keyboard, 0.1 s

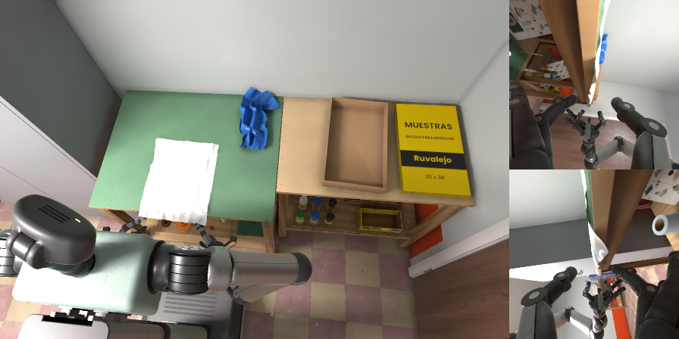R -307 1341 373, -64 6 77, 0 100 -8, 52, tips 0 -36 145, 23 102 129, 0 34 147, -23 101 131. L -555 1342 395, 77 5 63, 1 -100 8, 52, tips 0 36 145, 23 -101 130, 0 -34 147, -23 -101 131. Base. Camera 2150, -6 90 43, 100 6 0

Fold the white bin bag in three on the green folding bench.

R> f5 w1 i1 L> d1 f5 i1
